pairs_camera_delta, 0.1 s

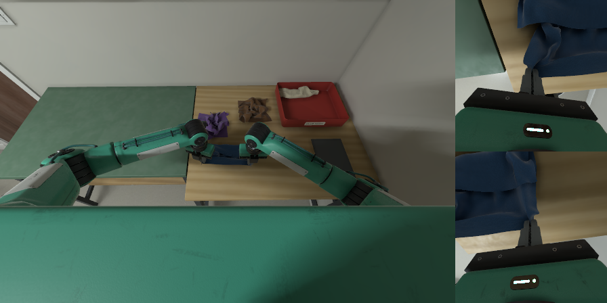R 103 46 804, 0 49 87, 100 0 0, 2. L -112 37 809, 0 50 87, 95 27 -15, 2. Base. Head 0 60. Camera 816, 0 -50 -87

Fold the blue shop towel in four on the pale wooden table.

R: position x=+3 y=-23 z=-26 rotation rx=-0.1 ry=+0.2 rz=-0.2 grip=-1 | L: position x=+1 y=-20 z=-28 rotation rx=-0.1 ry=-2.0 rz=-2.4 grip=-1 | base forward=+0 left=+0 turn_left=+0.0 | head pan=+0.1 tilt=+0.0
